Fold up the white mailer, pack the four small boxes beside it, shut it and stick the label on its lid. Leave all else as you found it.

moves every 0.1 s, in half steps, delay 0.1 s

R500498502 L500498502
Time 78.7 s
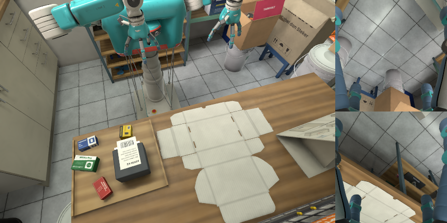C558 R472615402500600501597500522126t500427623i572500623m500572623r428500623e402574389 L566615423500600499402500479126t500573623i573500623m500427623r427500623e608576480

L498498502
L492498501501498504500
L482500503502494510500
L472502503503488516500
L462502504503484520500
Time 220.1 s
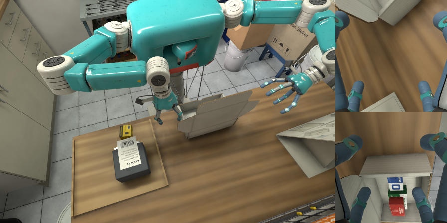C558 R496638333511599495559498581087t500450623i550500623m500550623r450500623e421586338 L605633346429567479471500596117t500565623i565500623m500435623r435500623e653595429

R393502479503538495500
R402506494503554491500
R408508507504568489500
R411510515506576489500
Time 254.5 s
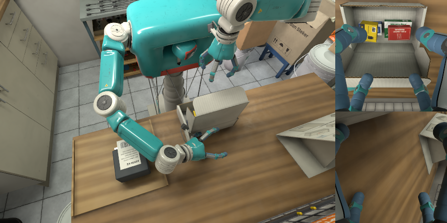C558 R541653307580544541556469423118t500435623i566500623m500566623r435500624e446625335 L543602353499600503547498588076t500545623i544500623m500456623r456500623e605567386

L524510403511500504500e452510480
L521506405509500503500e435518474
L517506422508500501500
L511504460
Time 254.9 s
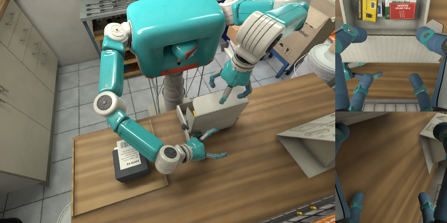C558 R541653307580544541556469423118t500435623i566500623m500566623r435500624e446625335 L549604330496599512547491588076t500545623i544500623m500456623r456500623e590572379

hold
hold
L498496502
hold
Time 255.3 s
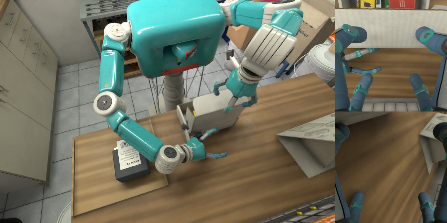C558 R541653307580544541556469423118t500435623i566500623m500566623r435500624e446625335 L551605327496599514547490588076t500545623i544500623m500456623r456500623e589572379

hold
hold
R501496504
hold
hold
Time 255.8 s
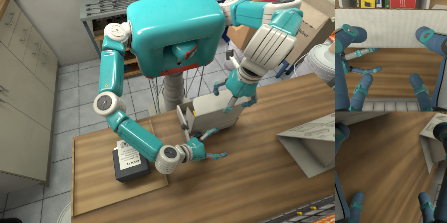C558 R541653307580544541556469423118t500435623i566500623m500566623r435500624e446625335 L550605327496599513547490588076t500545623i544500623m500456623r456500623e589572379

L497520509
L496542515
L494542525498500500500
L488528538496500501500
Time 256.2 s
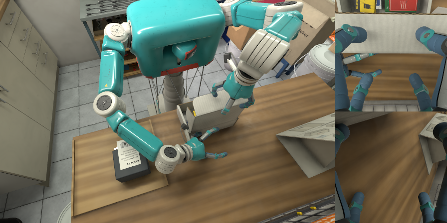C558 R541653307580544541556469423118t500435623i566500623m500566623r435500624e446625335 L550609328497599513547490588076t500545623i544500623m500456623r456500623e592574379

L488522547
L490524546i501500501e532498509
L489526542e528504508
L489528540e523508504
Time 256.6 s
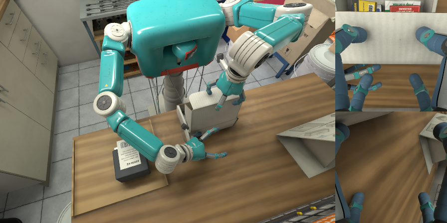C558 R541653307580544541556469423118t500435623i566500623m500566623r435500624e446625335 L548616336496599512547492588076t500545623i544500623m500456623r456500623e600575380

L490534534498502500500
L491538530496502499500
L492542528487500494500
L492544528476500492500
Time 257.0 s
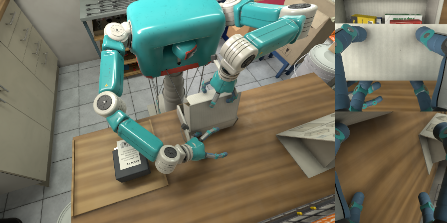C558 R541653307580544541556469423118t500435623i566500623m500566623r435500624e446625335 L545623344497599510548493588076t500545623i545500623m500455623r455500623e605577381

L492542528468500491500
L494542523466500491500
L495544519468500491500i499500500
L496546515468500491500r501500501
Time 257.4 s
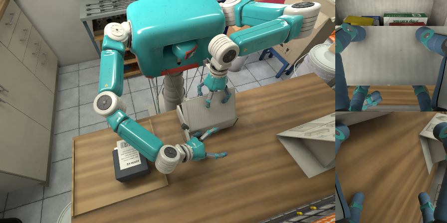C558 R541653308580544541556469423118t500435623i566500623m500566623r435500624e446625335 L544634349504599486547510587076t500545623i546500623m500455623r455500623e608577383

L498542511470500491500m500501501
L497538509472500492500i498500500e487496496
L497532509472500492500
L496524511477500494500t500499500
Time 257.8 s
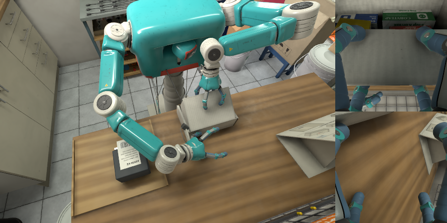C558 R541653308580544541556469423118t500435623i566500623m500566623r435500624e446625335 L543643351510593465549526584077t500545623i546500623m500455624r455500624e606576382

L496514513494500499500i497500500
L496506515513500504500t500497499i495500499m500505499r505500499
L497500517525500506500t500493499i490500499m500511498r511500498
L497500517530500507500
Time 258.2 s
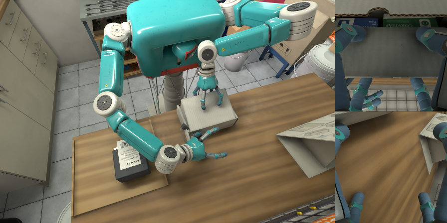C558 R541653307580544541556469423118t500435623i566500623m500566623r435500624e446625335 L542645353510593464549527583077t500544623i545500623m500454623r453500623e606577382

L496500513532498509500t500493500i490500499m500512499r512500499
L497502509534498509500t500492499i488500498m500513498r513500498
L497504507536500508500i491500499m500509500r509500500
L499506504534500509500t500496499i494500499m500505500r504500500
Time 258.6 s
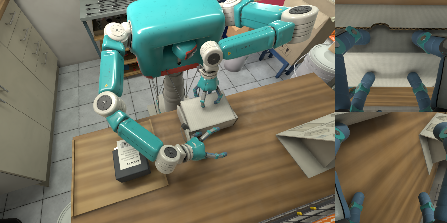C558 R541653308580544541556469423118t500435623i566500623m500566623r435500624e446625335 L541646356504599486547511588061t500537623i538500623m500463622r463500622e608582381

L500510502528500508500t500497500i496500500m500504501
L500512502523500506500i498500500r501500500
L500514502519500505500t500505501i506500501m500496501r494500501
L500512502515500504500t500511501i511500501m500488500r489500501
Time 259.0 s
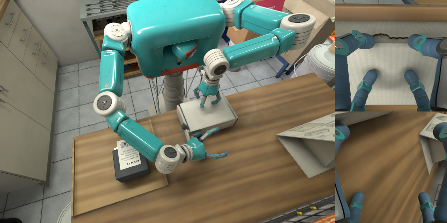C558 R541653307580544541556469423118t500435623i566500623m500566623r435500624e446625335 L541648357498600504547497588055t500534622i534500622m500465623r466500622e609587380

L498508502m500486500
L498506502504500499500m500485500r491500500
Lm500487501r491500501
Lm500487501r491500501
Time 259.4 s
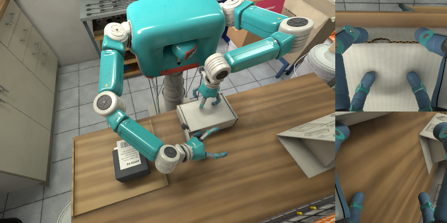C558 R541653308580544541556469423118t500435623i566500623m500566623r435500624e446625335 L541649357497600509547494588071t500544623i543500623m500460622r461500622e609588380

R498498498t500504500i496500500m500497500r503500500 L502504498t500496500i496500500m500499502r502500501
R489494486t500512500i488500500m500489500r511500500 L502492498t500488500i488500500m500510501r511500501
R477488471i488500500m500489500 L502478498t500488500i488500500m500511501
R456468465t500509500i488500500m500489500r510500500 L502462500t500488500i488500500m500512500r512500500
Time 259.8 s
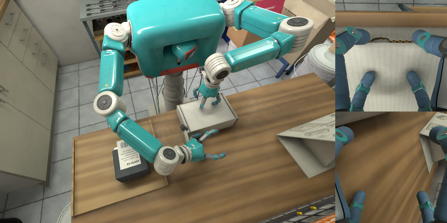C558 R539653305580544541556469423104t500442623i559500623m500559624r441500624e446625335 L541648357497600509547493588062t500537623i538500623m500462623r464500623e609588380

R436448468t500505500i488500500m500489500r510500500 L498450502t500495500i494500500m500505500r506500500
R426438472499504504500t500504500i488500500m500489500r510500500 L498448502t500495500i494500500m500505500r504500500e497470507
R425434476496508511500t500504500i488500500m500489500r510500500 L502452500500504500500t500496499i494500498m500506498r506500498e501474508
R423430491491516522500t500506500i488500500m500488500r511500500 L521464494498530500500t500488496i483500494m500517494r517500494e514488510
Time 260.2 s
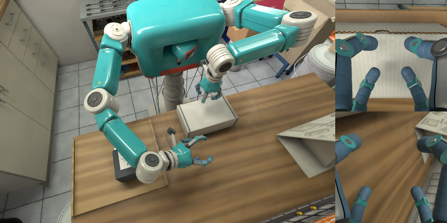C558 R524640297580547538555470422082t500450623i543500623m500545623r454500624e437617334 L541638357497599510548493587042t500528623i528500623m500472623r473500623e609582381

R424430505487526531500t500508500i488500500m500488500r512500500 L541478491498556502500t500496499i495500499m500505499r505500499e526502512
R425444513484540527500t500508500i488500500m500488500r512500500e385426529 L551484489496568503500t500502501i503500502m500497502r495500502e535510514
R428466516483548519500t500511500i495500500m500488500r513500500e382436544 L551484489496570503500r491500503e535510514
R428486518482558511500t500512500i495500500m500494500r507500500e384444558 L551486489496570503500e533506517
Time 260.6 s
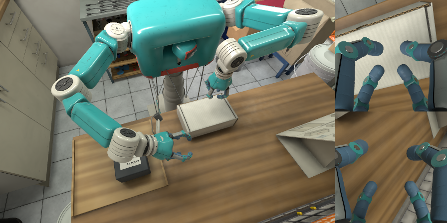C558 R508630298575565510538470413058t500460623i531500623m500531624r467500624e413602339 L551634355499600508582496557036t500526623i524500623m500475623r476500623e615583385

R432496519481562505500t500512500i496500500m500495500r506500500e398446566 L551484487496570503500
R439500520482558501500t500502500i495500499m500495499r505500499 L549486490496564503500i501500500
R444498519482554501500t500504499i489500497m500489497r511500497 L545488490496560503500
R448500519484552503500i498500499m500498499r503500499 L541488491496558503500
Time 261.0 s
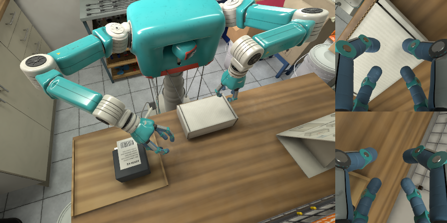C558 R494631301568566469499457409042t500469623i525500622m500524623r475500623e395591352 L562631352501600505599499513039t500527623i526500623m500474623r474500623e622584389

R448500517484552503500t500507498i494500498m500494497r506500497 L541488491496556503500
R448502515484552503500t500502500i504500501m500505501r495500501 L541486491496556503500
R444502516480558503500t500501501 L545486490496562503500
R445498513480560501500i505500502 L545486490496562501500
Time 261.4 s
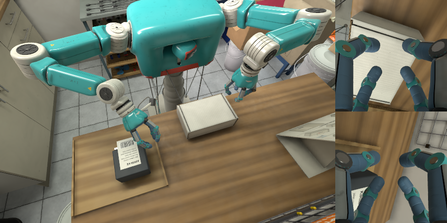C558 R483632303551562441471448420036t500474622i523500622m500523622r477500622e390589358 L570629351500600502597500476039t500527623i527500623m500474623r474500623e627586392

R465494508486540498500 L530490495496540501500
L510496498498516500500
hold
hold
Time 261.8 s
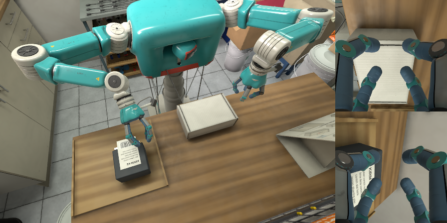C558 R477632304536557426454442433040t500473623i527500623m500526623r473500623e388591359 L575628349500600500588500453039t500527623i527500623m500474623r474500623e630587395

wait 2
L499496504
L497494505
L497494505e500494502
Le500494502
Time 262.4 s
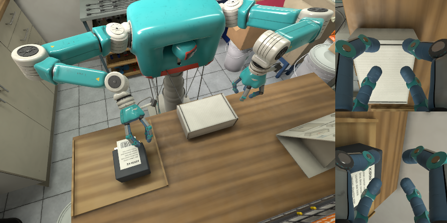C558 R477632304536557426454442433040t500473623i527500623m500526623r473500623e388591358 L575628350500600500588500453039t500527623i527500623m500474623r474500623e630587395

hold
hold
B498500498
B490500486
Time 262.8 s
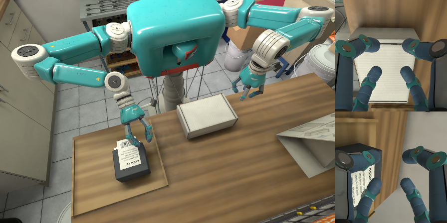C558 R477632304536557426454442433040t500473623i527500623m500526623r473500623e388591358 L575628350500600500588500453039t500527623i527500623m500474623r474500623e630586395

B479501468
R493494509 L495494507 B470501454
B468499452
B473497455
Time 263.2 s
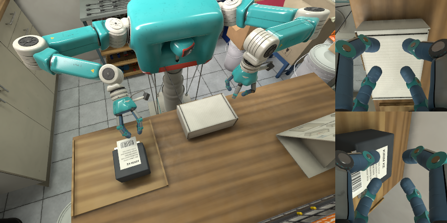C558 R464631317529557423448442437040t500473623i527500623m500526623r473500623e379591382 L565628355500600499584500446039t500527623i527500623m500474623r474500623e623586395

B485496464
R499500496
hold
R504496499 L504498501
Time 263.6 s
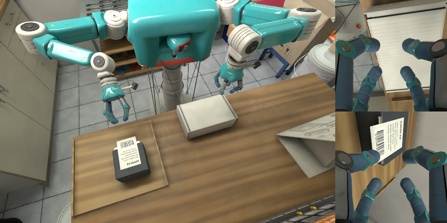C558 R453632325524557421444442441040t500473623i527500623m500526623r473500623e375591393 L557628356500600499580500440039t500527623i527500623m500474623r474500623e619586392

hold
hold
hold
hold
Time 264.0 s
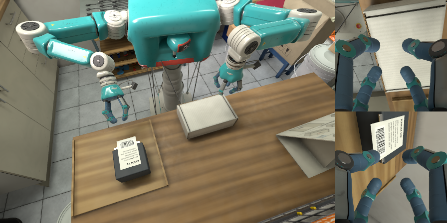C558 R453631326524557421444442441040t500473623i527500623m500526623r473500623e374591394 L557628356500600499580500440039t500527623i527500623m500474623r474500623e619586392

hold
R502528500 B500500500
R503558493
R503572493
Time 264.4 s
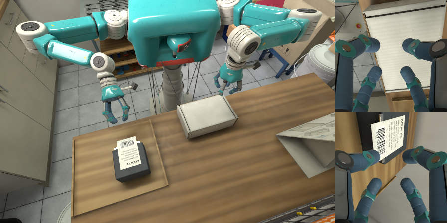C558 R453634325524557421444442441040t500473623i527500623m500526623r473500623e375592393 L557628356500600500580500440039t500527623i527500623m500474623r474500623e619586392

R501566494
R502540498
hold
R500498502500500502500
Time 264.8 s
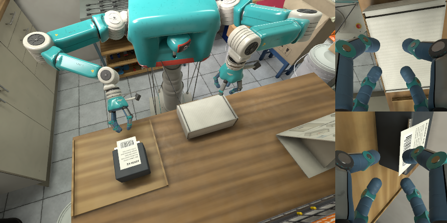C558 R454647324524557421444442441040t500473623i527500623m500526623r473500623e376600390 L557628356500600500580500440039t500527623i527500623m500474623r474500623e619586392

hold
hold
R503506479t500504500i495500500m500497500r504500500
R505514457t500505500m500496500r505500500e516510477
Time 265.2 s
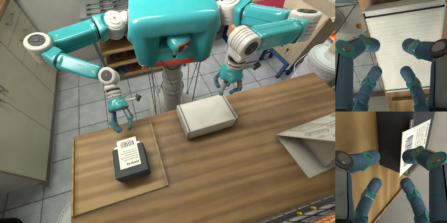C558 R454647323523557421444442441040t500473623i527500623m500526623r473500623e376600389 L557628356500600500580500440039t500527623i527500623m500474623r474500623e619586392

R507512456t500505500i494500500m500496500r505500500
R507500468t500505500i494500500m500496500r505500500
R508496476t500505500i494500500m500496500r505500500
R507496479t500505500i494500500m500496500r505500500
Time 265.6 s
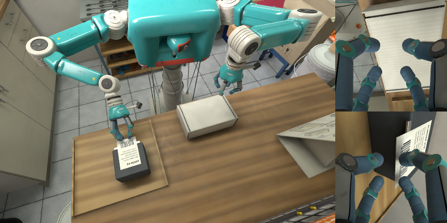C558 R455650315523557422444442441030t500479623i521500623m500522623r478500623e379602385 L557628356500600500580500440039t500527623i527500623m500474623r474500623e619586392

R504498485t500505500i494500500m500496500r505500500
Rt500505500i494500500m500496500r505500500
Rt500505500i494500499m500495500r505500500
Rt500505500i499500499m500495500r505500500
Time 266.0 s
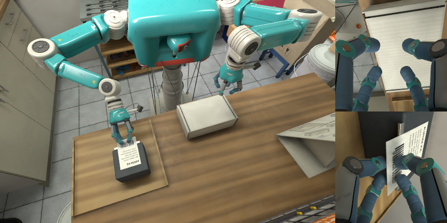C558 R456650312523557422444442441019t500485623i515500624m500518623r484500623e381603383 L557628356500600500580500440039t500527623i527500623m500474623r474500623e619586392

R500498502t500505500m500495500r506500500
Rt500506499m500495500r506500499
Rt500502499m500495500r506500500
Rm500500499r506500500
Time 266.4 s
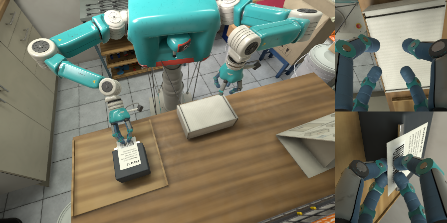C558 R456650312523557421444442441011t500489624i514500623m500514624r490500623e381603383 L557628356500600500580500440039t500527623i527500623m500474623r474500623e619586392

R498492502t500506497i495500498m500494497r505500497
R499482506t500511495i488500494m500487493r512500492
R497474509t500511494i486500493m500485492r513500490
R496470513t500510494i487500492m500485491r514500490
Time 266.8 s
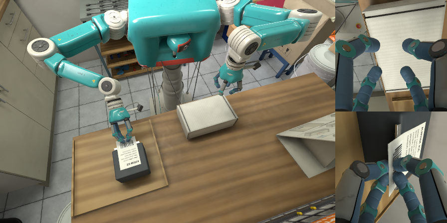C558 R456648312523557421444442441005t500493623i511500622m500511622r493500623e380602384 L557628356500600500580500440039t500527623i527500623m500474623r474500623e619586392

R495464517t500511493i487500492m500486491r515500489
R495456519t500508495i493500496m500492495r511500493
R495446517i494500497m500492496
R497436517
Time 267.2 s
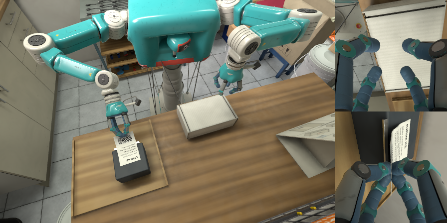C558 R455641315523557421444442441000t500494622i507500620m500507621r494500622e379598386 L557628356500600500580500440039t500527623i527500623m500474623r474500623e619586392

R495426517r512500493e495456519
R496424515t500508496m499492496
R498448511m499492496
Ri493500496m499492495r511500493
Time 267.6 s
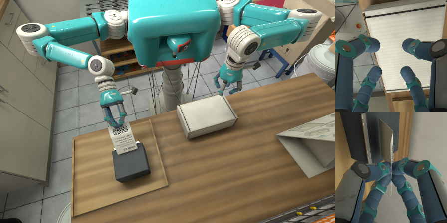C558 R455627318523557421444442441001t500493622i508500620m500508621r494500622e377589390 L557628356500600500580500440039t500527623i527500623m500474623r474500623e619586392

Rm499492495
Rm499492495
R508498499m499492495 L506498501500498500500
R549498488 L533498490500492500500
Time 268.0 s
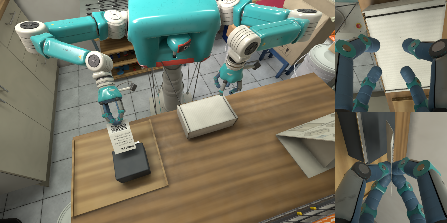C558 R454625318523557422444442441001t500494622i508500620m500508621r494500622e377588391 L557628356500600500580500440039t500527623i527500623m500474623r474500623e619586392

R596498478502500500500 L561498480500484500500
R618498492e586510410 L577498473500480500500
R620498516e596506419 L573498476500480500500
R617496533500500502500e598504429 L544496486500488500500
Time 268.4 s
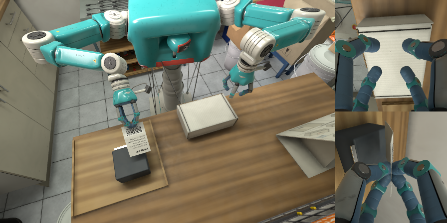C558 R474625316523558422444443440001t500494622i508500620m500508621r494500622e395591373 L570628351500600500586500450039t500527623i527500623m500474623r474500623e626587397

R616496537e601502438 L515496495
R613500542502500500500e609496449
R610500549502500500500
R609498557m499492496
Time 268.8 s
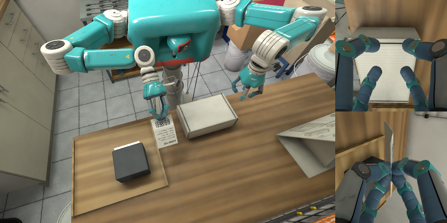C558 R496625323523559423444443439001t500494622i508500620m500508621r494500622e412591364 L574628350500600500588500453039t500527623i527500623m500474623r474500623e627587398

R606496563502500500500m499492496
R601498570e613492487
R596498575e613488497
R589498582m499492495e615492507
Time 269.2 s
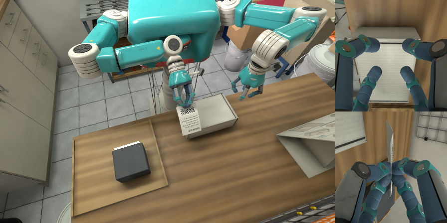C558 R521626339523561424444444439001t500494622i508500620m500508621r494500622e443590359 L574628350500600500588500453039t500527623i527500623m500474623r474500623e627587398

R579500582502500502500m499492495e604494513
R549500553m499492495e565496511
R517496519e523502504
Re502504500 L498496502
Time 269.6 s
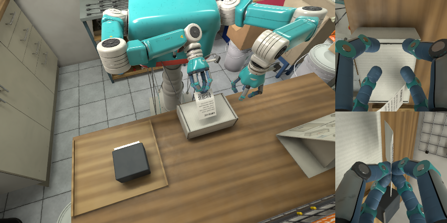C558 R534626352522562424445444438001t500494622i508500620m500508621r494500622e458589362 L574628350500600500588500452039t500527623i527500623m500474623r474500623e627587398

Rm499492496
R500502502m499492496
R496522503498498498500
R495540505493500497500 L496498499
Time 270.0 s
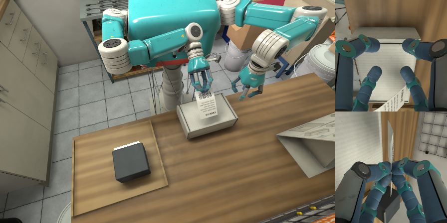C558 R534627352523561424445444438001t500494622i508500620m500508621r494500622e458591361 L574628350500600500588500452039t500527623i527500623m500474623r474500623e627587398

R493548507m499492495 L474508490
R495548509m499492495e504526497 L450516482
R495544509504500501500e502522498 L437520478
R496538511511500504500e497520496 L437520476
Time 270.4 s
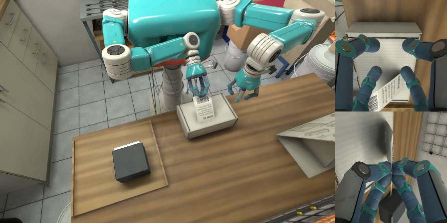C558 R533637353523559423444443440001t500494622i508500620m500508621r494500622e458596361 L567631347500600500588500452039t500527623i527500623m500474623r474500623e621589392

R496532513515500506500e495520497 L437522478
R498528511517500505500e498518498 L437522478
R497524509515500504500m499492496 L438524480
R499520506513500504500m499492496 L440530484
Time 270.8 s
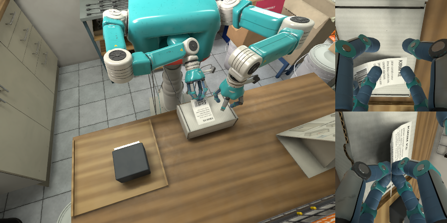C558 R532644355521567429446447434001t500494622i508500620m500508621r494500622e458599360 L556635342500600500588500452039t500527623i527500623m500474623r474500623e612591386

R501510504509500503500 L441532486
L443532487
L452532492
Rm499492495 L464532494
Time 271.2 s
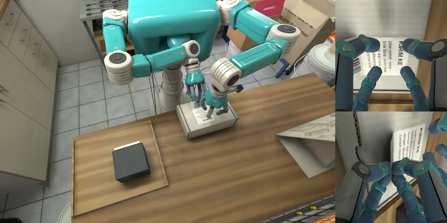C558 R532647356520572433447451431001t500494622i508500620m500508621r494500622e458601360 L543642338500600500588500452039t500527623i527500623m500474623r474500623e601595381

R500496502 L482528499
L494520501e493506497
Rm499492496 L498518502
Rm499492496 L500516502
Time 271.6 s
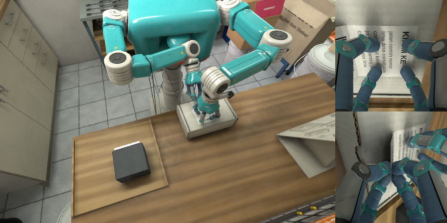C558 R532647356520572433447451431001t500494622i508500620m500508621r494500622e458601360 L538649337500600500588500453039t500527623i527500623m500474623r474500623e597598379

Rt500509494i491500495m499490495r513500492 L501516504
Rt500510493i489500494m499488493r515500490
Rt500512493i488500493m499487492r517500489
Lm500499501r498500501
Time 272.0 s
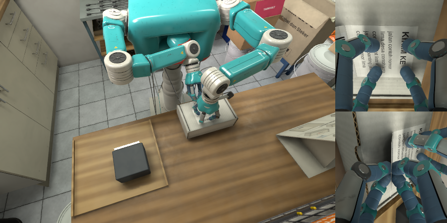C558 R532647356520572433447451431000t500494622i508500620m500507621r494500622e458601360 L538649337500600499588500453039t500527623i527500623m500474623r474500623e597598379

Rt500509495i491500495m500490494r513500492
R498496502t500503498i497500498m500496498r504500497 Lm500498501
Rt500499500i501500500m500501500r499500500 Lt500500501
Rt500497500i502500500m500502500r498500500
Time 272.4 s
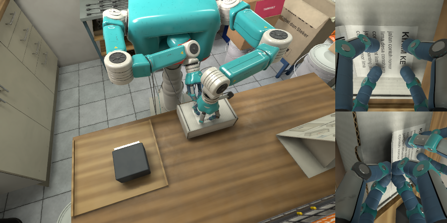C558 R532647356520572433447451431001t500493622i508500621m500508621r493500622e458601360 L538649337499600499588500453039t500527623i527500623m500474623r474500623e597598379

R498496502t500496500i503500500m500503500r496500500 Lr498500502
Rt500495500i504500500m500504500r495500500
Rt500488500i511500501m500510501r487500500 Lr497500502
Rt500485501i509500502r485500501 Lm500497501
